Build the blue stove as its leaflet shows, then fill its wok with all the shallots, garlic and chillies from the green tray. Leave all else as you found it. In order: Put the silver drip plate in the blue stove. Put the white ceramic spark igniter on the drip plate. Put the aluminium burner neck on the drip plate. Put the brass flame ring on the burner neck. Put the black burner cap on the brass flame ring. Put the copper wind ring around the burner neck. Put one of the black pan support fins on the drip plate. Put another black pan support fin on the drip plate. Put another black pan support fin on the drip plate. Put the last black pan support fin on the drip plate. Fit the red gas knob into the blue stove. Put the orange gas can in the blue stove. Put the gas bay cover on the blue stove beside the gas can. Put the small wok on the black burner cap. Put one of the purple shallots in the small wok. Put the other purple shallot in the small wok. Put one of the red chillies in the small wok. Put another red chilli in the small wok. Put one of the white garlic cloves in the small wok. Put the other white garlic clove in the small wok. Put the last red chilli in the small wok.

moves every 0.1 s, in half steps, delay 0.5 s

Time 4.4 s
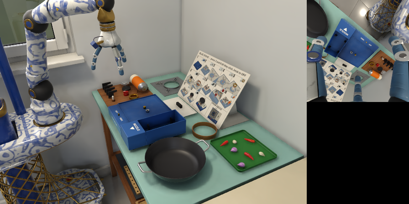C530 R455594491500600500448500586142t500418647i571541647m429541647e378549511

hold
R500494500
R500482500e500482500
R500466500e500464500
R500452500e500454500
R500444500e503456499
R500446500e503456499
R500454500e500456500
R500458500e500456500
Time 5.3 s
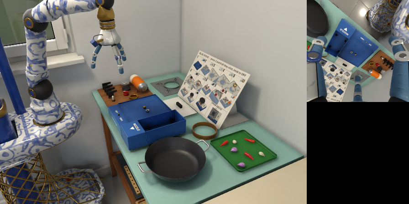C530 R455591491500600500448500586142t500418647i571541647m429541647e378549511

R500458500e500456500
R500466500e497456501
R500480500e497466501
hold
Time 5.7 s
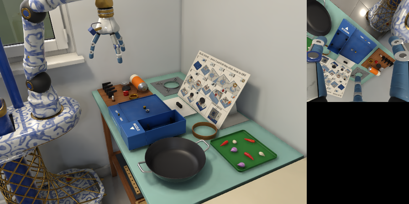C530 R454580491500600500448500586142t500418647i571541647m429541647e378539511

hold
hold
hold
hold
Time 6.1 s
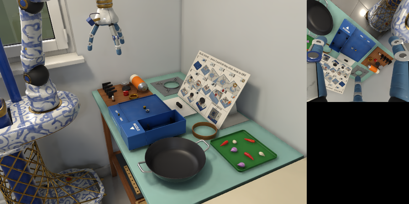C530 R455572491500600500448500586142t500418647i571541647m429541647e378530511

B503499498
B511498491
B522496483
B531494476
B536492472
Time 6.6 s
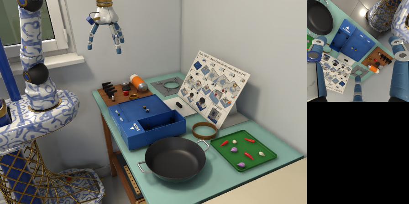C530 R454572491500600500448500586142t500418647i571541647m429541647e378528511

B538492470
B538492471
B534493474
B525495481
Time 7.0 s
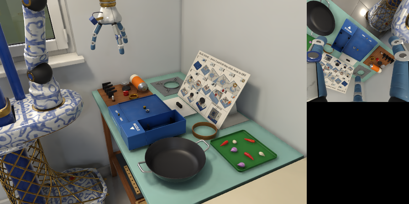C530 R459572489500600500451500587142t500418647i571541647m429541647e382528512

B514497489
hold
hold
hold
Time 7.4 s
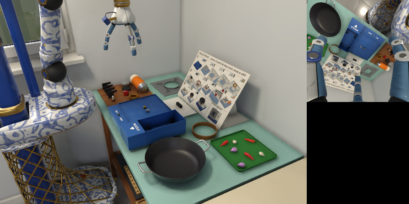C530 R473572485500600500459500591142t500418647i571541647m429541647e397528514

hold
hold
hold
R505514521500506500500t500503500i498499500m502499500
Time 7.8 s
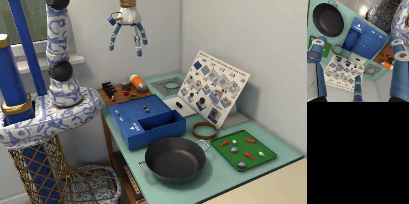C530 R477572483500600500461500592142t500418647i571541647m429541647e404528514

R513532547500516500500t500507502i491495503m509495503
R524552576500524500500t500502500i499499500m501499500
R530568597500530500500t500507502i491495503m509495503
R532576609500534500500t500515503i480489504m520489504
R531578612500536500500t500497499i503502498m497502498
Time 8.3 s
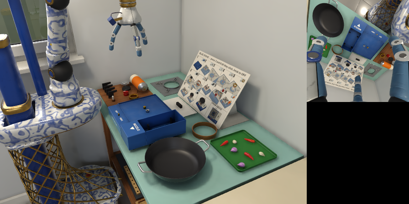C530 R477572483500600500461500592142t500418647i571541647m429541647e404528514

R532578610501536498500
R533578611501536498500t500490497
R533578611501536498500
R535580614503536499500
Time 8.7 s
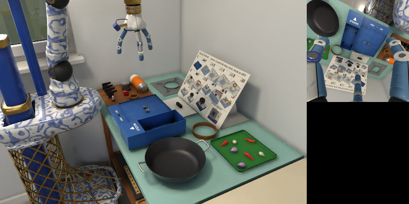C530 R481582497500600500476500597136t500424648i566538648m434538648e403527518

R535578614503536499500
R533578613501536498500
R533578613501536498500
R533578611503536499500
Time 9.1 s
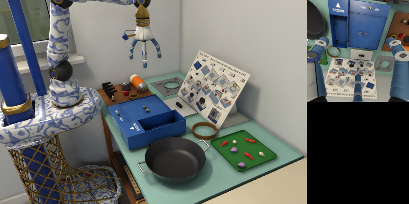C530 R488599520500600499502501600139t500422647i566539647m434539647e407528521

R535578612503536499500
R535580612501536498500
R535580612501538498500
R535578612501536498500
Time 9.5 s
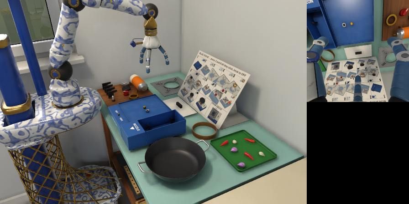C530 R496616544500600499529501596142t500421647i568540646m432540646e420533524

R537580612501536498500
R537580612501536496500
R537580612501536496500
R535578612501536496500
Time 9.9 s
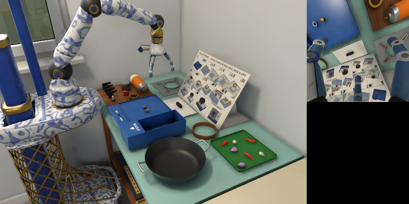C530 R503632567499600499553501585142t500421647i568540646m432540646e434542534

R535576607503534499500
R534570598503532499500
R527554575501524496500
R518538551501516496500
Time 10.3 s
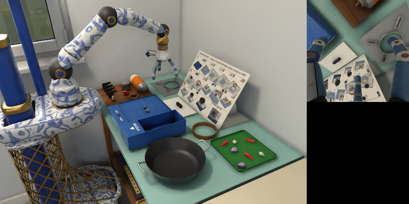C530 R510649591499600499573501568142t500421647i568540646m432540646e447558550

R510518525
hold
R502498501501500498500
R502498501
